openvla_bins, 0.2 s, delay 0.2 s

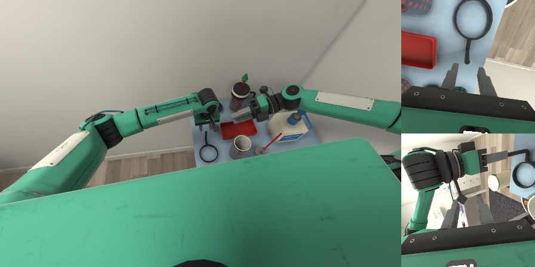R 138 -59 604, -90 34 27, 39 36 85, 36. L 26 -28 761, 0 46 89, -98 17 -9, 38. Base. Camera 801, 0 -46 -89

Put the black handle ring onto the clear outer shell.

114 128 125 124 111 139 83 128 128 128 128 128 128 89 128 128 128
